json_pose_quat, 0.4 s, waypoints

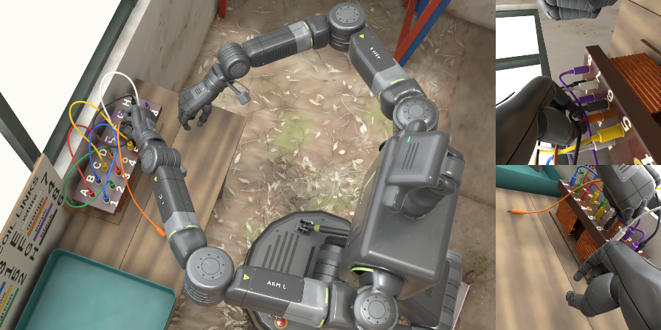R 538 -154 95, -5 24 -97, 71 69 14, 8, tips 15 30 124, 15 63 125, 7 43 75, -10 40 66, -22 39 59. L 697 -62 162, 79 2 -61, -3 100 -1, 0, tips 13 -39 124, 16 -54 126, 7 -45 63, -10 -43 56, -22 -42 51. Base. Camera 341 439 1509, 1 -35 -94, -94 -32 10
{"right": {"position": [0.538, -0.154, 0.095], "rotation": [0.068, -0.382, -0.916, -0.104], "gripper": 0.008, "thumb": [0.015, 0.030, 0.124], "index": [0.015, 0.063, 0.125], "middle": [0.007, 0.043, 0.075], "ring": [-0.010, 0.040, 0.066], "little": [-0.022, 0.039, 0.059]}, "left": {"position": [0.697, -0.062, 0.162], "rotation": [0.442, -0.015, 0.897, 0.001], "gripper": 0.000, "thumb": [0.013, -0.039, 0.124], "index": [0.016, -0.054, 0.126], "middle": [0.007, -0.045, 0.063], "ring": [-0.010, -0.043, 0.056], "little": [-0.022, -0.042, 0.051]}, "base": [0.000, 0.000, 0.000]}

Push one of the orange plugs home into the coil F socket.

{"right": {"position": [0.539, -0.154, 0.095], "middle": [0.006, 0.043, 0.073]}, "left": {"position": [0.694, -0.063, 0.172], "rotation": [0.439, -0.016, 0.898, 0.000], "gripper": 0.007, "thumb": [0.015, -0.031, 0.124], "index": [0.015, -0.064, 0.126], "middle": [0.007, -0.044, 0.072], "ring": [-0.010, -0.042, 0.062], "little": [-0.021, -0.039, 0.059]}}
